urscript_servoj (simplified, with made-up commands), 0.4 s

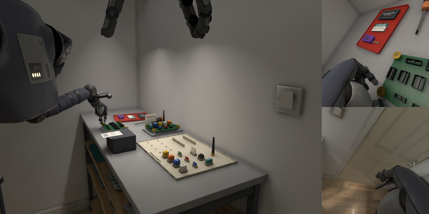R joints 118 73 -77 131 91 -95 58, 399 -270 454, 0 0 -100, 100 0 0, 96, tips 15 -12 123, 21 106 124, 4 106 125, -13 107 122, -28 104 102. L joints -32 20 68 101 24 -68 23, 124 708 53, 0 0 -100, -23 -97 0, 16, tips 15 -25 124, 15 -68 125, 6 -45 72, -10 -40 65, -22 -39 59. Torso joints 819. Base. Camera 390 -574 414, 6 97 -21, 100 -6 0
right: servoj([2.0646, 1.2801, -1.3442, 2.2941, 1.5920, -1.6603, 1.0105])
right: rq_move(0)
right: set_thumb([0.015, -0.012, 0.123])
right: set_index([0.021, 0.106, 0.124])
right: set_middle([0.004, 0.106, 0.125])
right: set_ring([-0.013, 0.107, 0.122])
right: set_little([-0.028, 0.104, 0.102])
left: servoj([-0.5542, 0.3462, 1.1842, 1.7543, 0.4119, -1.1866, 0.4098])
left: rq_move(212)
left: set_thumb([0.015, -0.025, 0.124])
left: set_index([0.015, -0.068, 0.125])
left: set_middle([0.006, -0.045, 0.072])
left: set_ring([-0.010, -0.040, 0.065])
left: set_little([-0.022, -0.039, 0.059])
set_torso([0.819])
set_base([0.000, 0.000, 0.0000])

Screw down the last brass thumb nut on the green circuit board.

left: servoj([-0.1971, 0.3678, 1.1240, 1.6803, -0.2368, -1.6285, 1.0730])
left: set_middle([0.006, -0.044, 0.074])
left: set_ring([-0.010, -0.040, 0.066])
left: set_little([-0.021, -0.039, 0.059])
set_base([0.000, 0.000, 0.0001])
